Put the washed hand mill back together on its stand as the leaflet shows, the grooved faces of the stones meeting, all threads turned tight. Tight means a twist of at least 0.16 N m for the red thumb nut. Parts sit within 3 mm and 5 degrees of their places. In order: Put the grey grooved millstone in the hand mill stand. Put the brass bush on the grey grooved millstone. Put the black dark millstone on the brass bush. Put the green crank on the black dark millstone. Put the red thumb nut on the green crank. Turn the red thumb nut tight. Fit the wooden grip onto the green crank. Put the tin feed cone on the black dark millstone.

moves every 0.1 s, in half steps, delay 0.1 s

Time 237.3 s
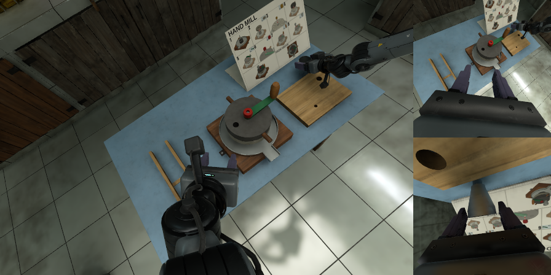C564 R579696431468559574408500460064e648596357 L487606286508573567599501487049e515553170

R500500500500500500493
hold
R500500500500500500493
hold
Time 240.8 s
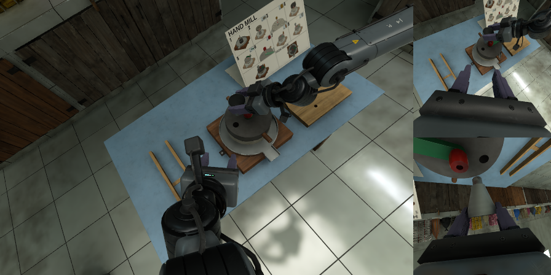C564 R495644343426559532460500408057e614583354 L487606286508574567599501487049e515553170

R496536489e489516494
R497532493e491512495
R498520494
hold
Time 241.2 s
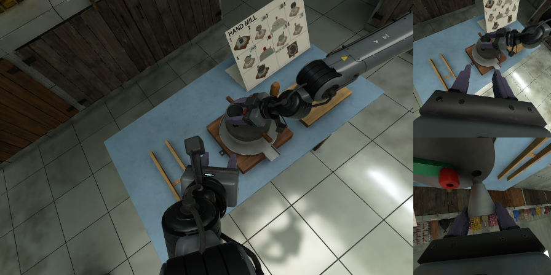C564 R494652341426559532460500408057e612585352 L487606286508573567599501487049e515553170

hold
hold
hold
R501502502
R500508504
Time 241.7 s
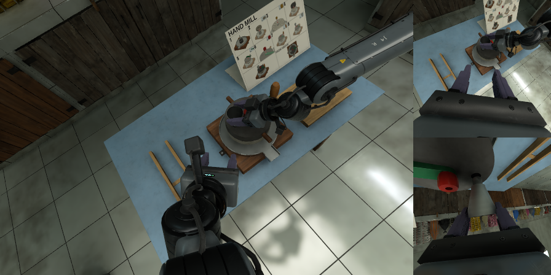C564 R494652341426559532460500408057e612586352 L487606286508573567599501487049e515553170

R500512504
R501512502
R500516500
R500518500499500503500
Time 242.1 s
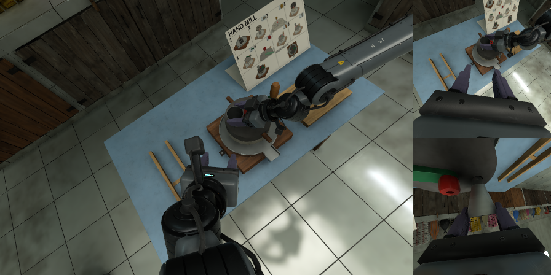C564 R494655342426559532460500408057e612587352 L487606286508573567599501487049e515553170

R503522501
R503520501500500500500
R500514500
hold
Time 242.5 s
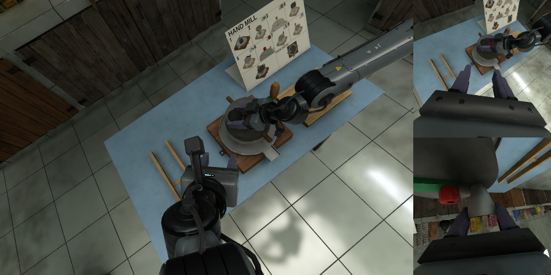C564 R494659341425559532460499408057e612589352 L487606286508573567599501487049e515553170

hold
hold
hold
R501500502500500500525
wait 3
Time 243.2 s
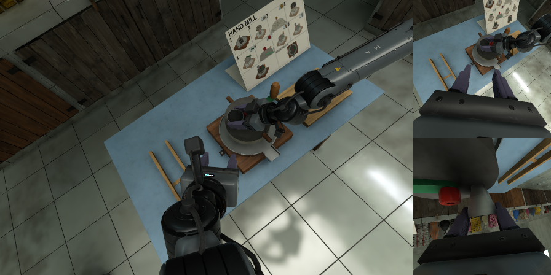C564 R494659342425559532460499408068e612589352 L487606286508573567599501487049e515553170

hold
hold
R505490496
R514474492
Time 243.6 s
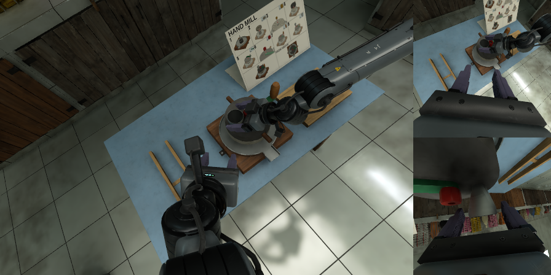C564 R494659342426559532460499408082e612589352 L487606286508573567599501487049e515553170

R528452489e526476516
R543432483e532464515
R548420481
R548420479
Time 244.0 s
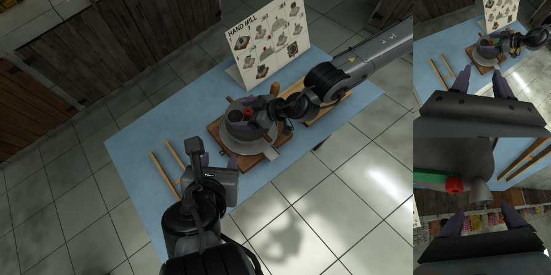C564 R502647339425558532460499408082e619582356 L487606286508573567599501487049e515553170

R540432482
R530450488
R519470493
R507488497
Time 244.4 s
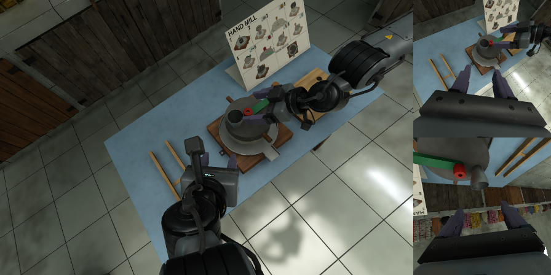C564 R509633335425558532460499408082e624579357 L487606286508573567599501487049e515553170

hold
hold
hold
hold
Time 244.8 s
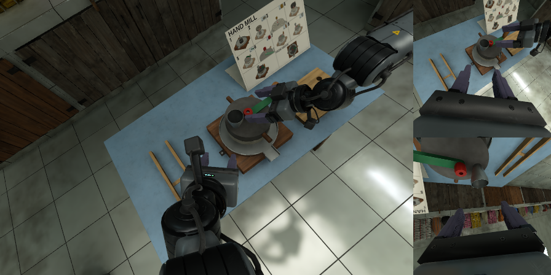C564 R510633335425559532460499408082e624578357 L487606286508573567599501487049e515553170

hold
hold
hold
hold
